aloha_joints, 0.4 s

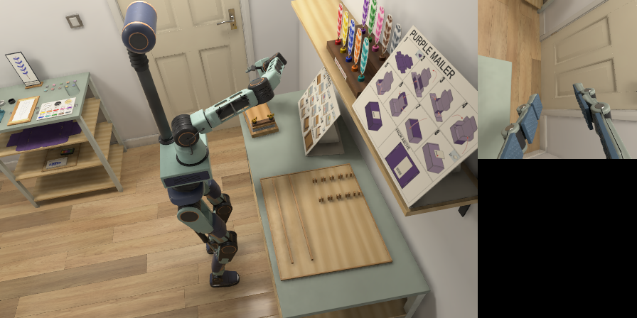R joints -6 76 68 71 -17 52 23, 393 559 175, -44 63 -64, -20 63 75, 52. Torso joints 424. Base. Camera 211 -1180 1399, 1 68 -73, 98 -15 -12
[-0.111, 1.321, 1.179, 1.234, -0.295, 0.914, 0.399, 0.38, 0.424, 0.000, 0.000, 0.000]

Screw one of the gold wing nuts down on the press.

[-0.187, 1.169, 1.102, 1.268, -0.586, 1.026, 0.004, 0.38, 0.424, 0.000, 0.000, 0.000]
